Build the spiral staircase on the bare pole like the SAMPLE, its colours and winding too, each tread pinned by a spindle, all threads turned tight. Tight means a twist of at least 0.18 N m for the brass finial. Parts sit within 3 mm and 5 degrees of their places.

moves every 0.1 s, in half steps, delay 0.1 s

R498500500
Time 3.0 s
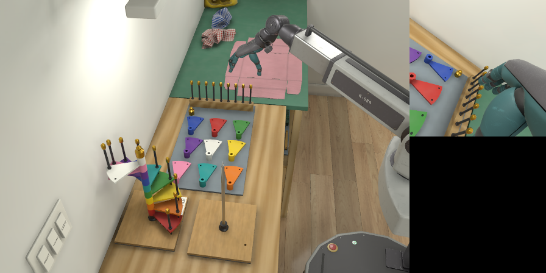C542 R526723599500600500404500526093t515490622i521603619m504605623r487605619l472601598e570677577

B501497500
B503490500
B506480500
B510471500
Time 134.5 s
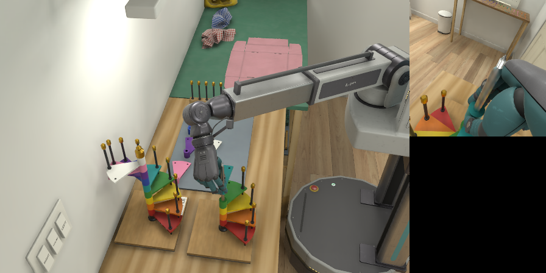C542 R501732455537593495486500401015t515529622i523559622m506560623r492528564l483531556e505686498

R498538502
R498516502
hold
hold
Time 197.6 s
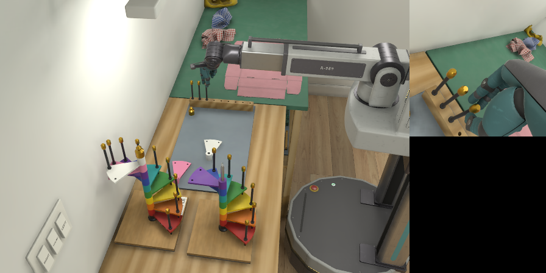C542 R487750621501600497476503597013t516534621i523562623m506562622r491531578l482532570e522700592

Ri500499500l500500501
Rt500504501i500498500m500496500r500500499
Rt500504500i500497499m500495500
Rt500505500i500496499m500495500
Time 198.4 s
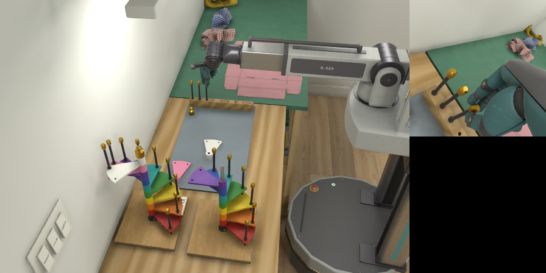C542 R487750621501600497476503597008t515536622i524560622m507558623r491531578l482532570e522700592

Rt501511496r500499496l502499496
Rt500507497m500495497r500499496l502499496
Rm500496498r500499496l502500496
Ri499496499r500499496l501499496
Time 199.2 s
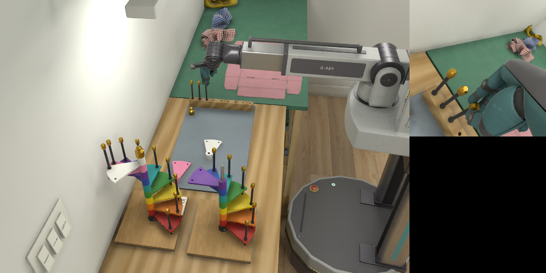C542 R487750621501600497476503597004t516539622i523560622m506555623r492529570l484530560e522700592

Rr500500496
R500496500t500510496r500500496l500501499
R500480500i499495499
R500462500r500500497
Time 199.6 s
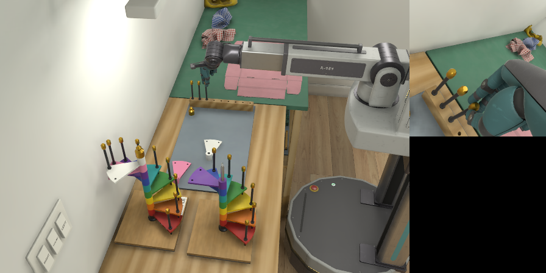C542 R487750620501600497476503597004t516539622i523560622m506555623r492529566l483531557e522700592

R499450496502498498500t499511496r500500497
R498444484501496496500
R498448457501494494500m500495498
R501454430503492493500i499494499
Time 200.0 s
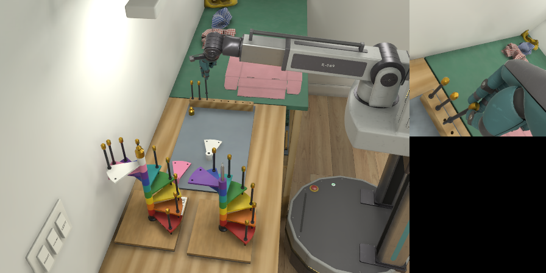C542 R487740619502600498474502597004t516539622i523560622m506555623r492528565l483531557e521691591

R501462414503492493500
R500466408501492494500
R500468408501492494500
R500468408501492496500
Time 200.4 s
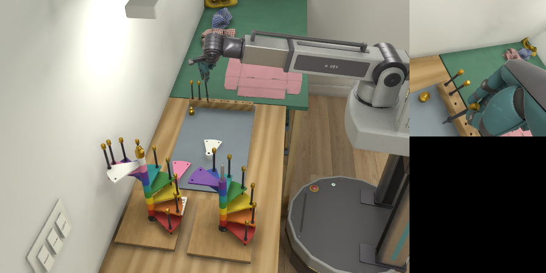C542 R487731601507600500469502595004t515539622i523560622m506555623r492528564l483531557e521684576

R500470408499492496500
R500468408499494496500
R500468408500494498500
R498470408500492498500
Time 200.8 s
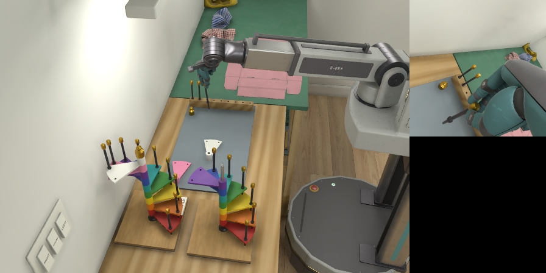C542 R487724580509600502464502593004t515539622i523560622m506555623r492528564l483531557e521678558

R498470408500492498500
R498468408498492498500
R498468408498492500500
R498468410498492500500
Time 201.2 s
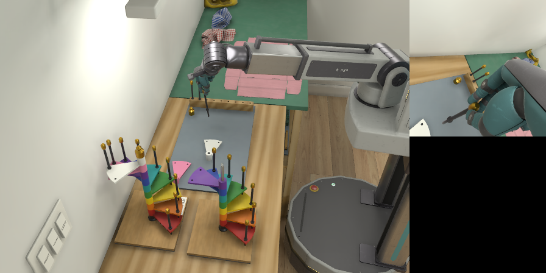C542 R487716557510599503458502591004t515539622i523560622m506555623r492528564l483531557e521672541

R498468408498492500500
R496468409498492500500
R496468409498492500500
R496470409498494500500
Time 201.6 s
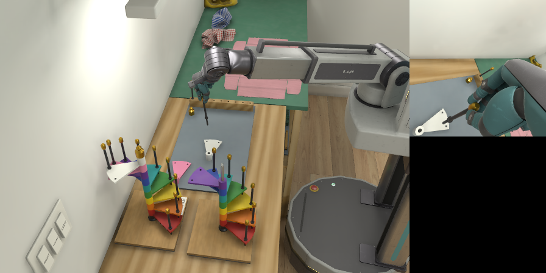C542 R487709536509600503452502588004t515539622i523560622m506555623r492528564l483531557e521666524

R496470409498494502500
R496470409497492503500
R496472409496492501500
R496472409496492501500
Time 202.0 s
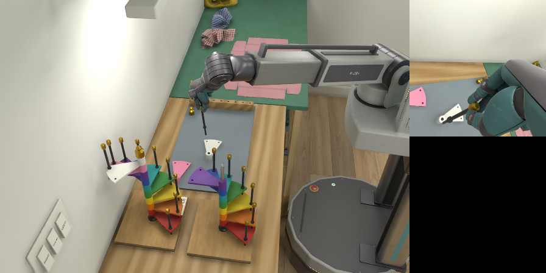C542 R486703516508600502448502585004t515539622i523560622m506555623r492528564l483531557e521660507

R496472409497494503500
R498474408497494503500
R495476407497492503500
R495478407497492503500
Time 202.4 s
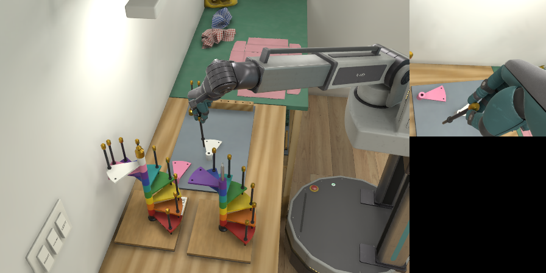C542 R485697495506600501444502583004t515539622i523560622m506555623r492528564l483531557e521654490

R495482407497494505500
R496486411495492505500
R497496433495492503500
R499504459497494503500
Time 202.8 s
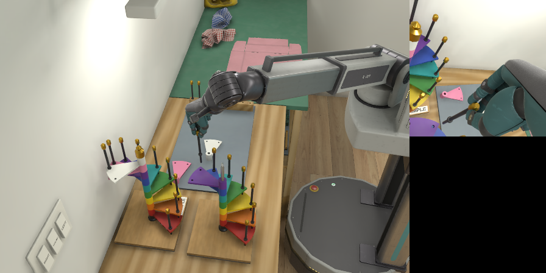C542 R485693474503600499439502579004t515539622i523560622m506555623r492528564l483531557e522650473

R498504482497496503500
R497500497
hold
hold
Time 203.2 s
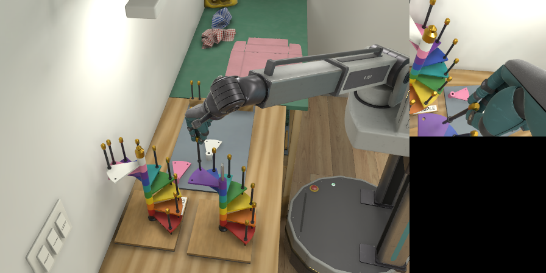C542 R484694470501600498437502578004t515539622i523560622m506555623r492528564l483531557e522651468

hold
hold
R499500504
hold
R499498504
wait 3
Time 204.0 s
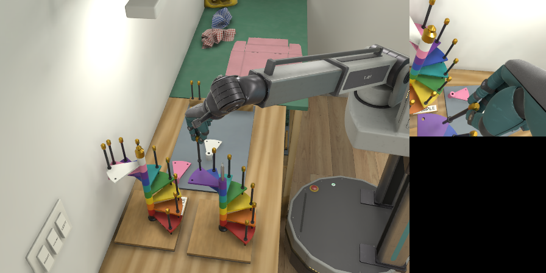C542 R484694470501600498437503578004t515539622i523560622m506555623r492528564l483531557e523650469

R498506509
R499510513
R499512513
R498510511
hold
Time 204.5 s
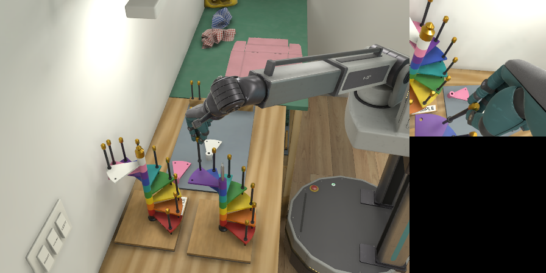C542 R484696472501600498437503578004t515539622i523560622m506555623r492528564l483531557e523652470

R499500504
hold
hold
R499502504
R499506504
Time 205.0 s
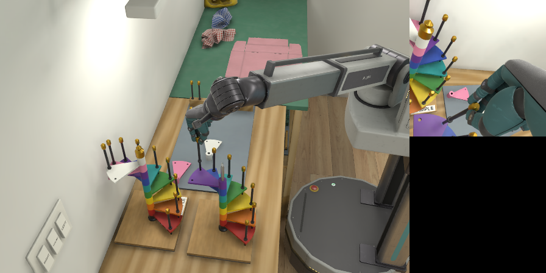C542 R484697473501600498437503578004t515539622i523560622m506555623r492528564l483531557e523653471

R499508504
R498506502
hold
Rt498510496
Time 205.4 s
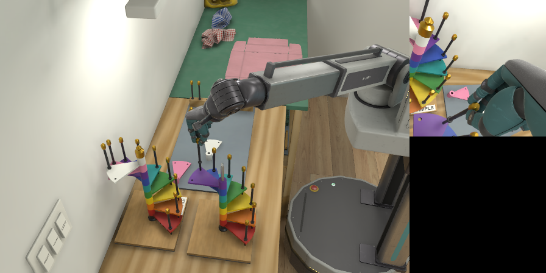C542 R484698473501600498437503578004t515539622i523560622m506555623r492528564l483531557e523654471

hold
hold
R498508502
R498514502
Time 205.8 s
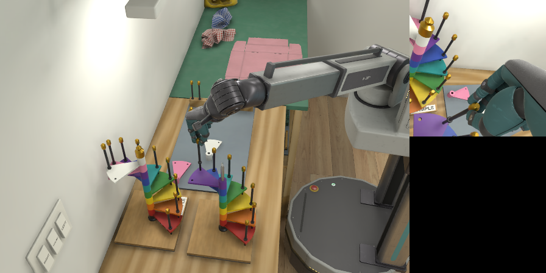C542 R484698473501600498437503578004t515539622i523559622m506555623r492528564l483531557e523654471

R498518502
R498518502
R497516503
R497514503
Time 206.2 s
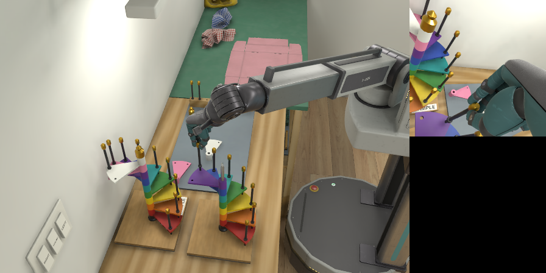C542 R484702473501600498437502578004t515539622i523559622m506555623r492528564l483531557e523657471

R498508502
hold
hold
hold
R500500500
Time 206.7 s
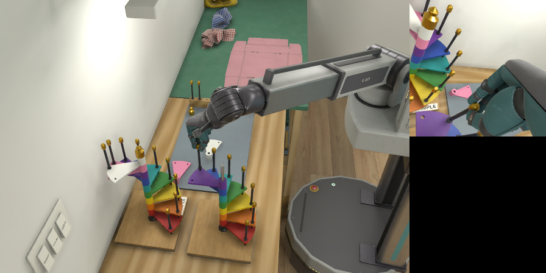C542 R484704473501600498437503578004t515539622i523559622m506555623r492528564l483531557e523659471

R503502497
R502504498
R500506500
R498506502
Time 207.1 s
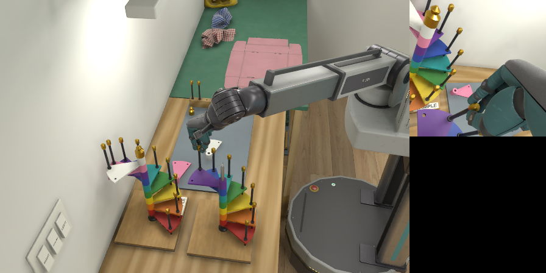C542 R485704472501600498437502578004t515539622i523559622m506555623r492528564l483531557e523660470

R498504502
R498504502t500511496
R498504502
hold
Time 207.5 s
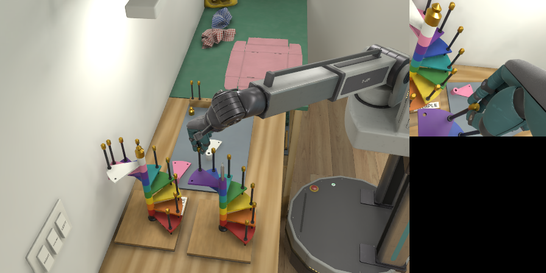C542 R485705472501600498437502578004t515539622i523559622m506555623r492528564l483531557e523661470

hold
R499500504
hold
Rt500508497i499496499m500496498
Rt500503499i500499499m500499499r500500499
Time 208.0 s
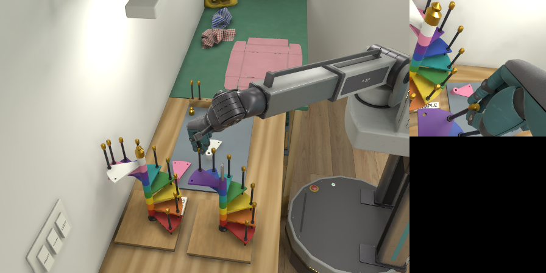C542 R485706472501600498437502578004t515538622i523559622m506555623r492528564l483531557e523661470

R498498502t500499500i500501500m500501500r500499500l501500500
Rr499500500l500500499
Rt500499500i500501500m500501500r500500499l499500500
Ri500501500m500501500l500500501
Rt500497500i500503501m500503500l500500501
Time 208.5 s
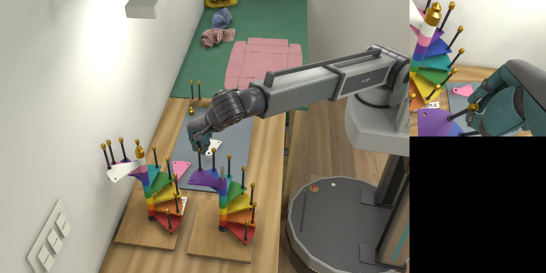C542 R485706472501600498437503578007t515536622i524561623m506556623r492528565l483531556e523661470

Rt500494500i500507501m500510500r500500503l500500502
Rt500491500i500509500m500512500r500501506l500500508
Rt500489500i500510500m500512500
Rt500489500i500510500m500510500r499502509l500501506
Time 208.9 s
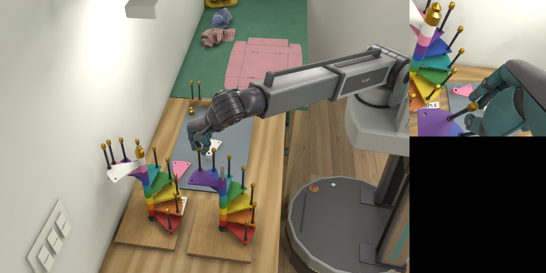C542 R485706472501600498437503578020t515531622i524568624m506565623r492528567l482531559e523661470

Rt500489500i500511499m500510500
Rt500492500i500507499r499502505l500501502
Ri500502499r500501503l500501506
R498498502i500499499r500501502
